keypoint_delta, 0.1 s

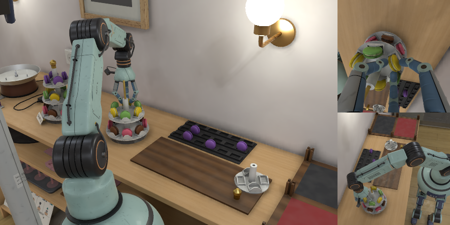R -193 664 1341, 1 99 -10, 83 5 56, 29, tips 0 -23 147, 19 11 147, -20 11 146. Base. Camera 1656, -1 48 88, 100 1 0

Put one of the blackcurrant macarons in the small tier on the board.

R500493500496500497504500503t500499500i501501500m500500500
